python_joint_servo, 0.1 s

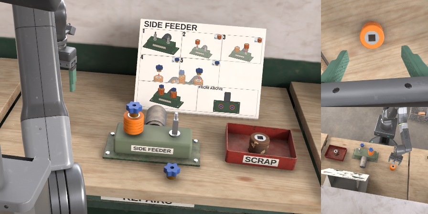R joints -24 42 73 0 66 33, 594 165 140, -1 -1 -100, -16 -99 1, 85. Torso joints 443. Base. Camera -588 -251 833, 85 7 -52, 12 -99 6
arm.servo_j([-0.418, 0.726, 1.269, -0.006, 1.153, 0.579])
arm.gripper.move(0.085)
torso.move(0.443)
base.move(0.000, 0.000, 0.000)

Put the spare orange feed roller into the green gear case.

arm.servo_j([-0.428, 0.772, 1.300, -0.006, 1.069, 0.608])
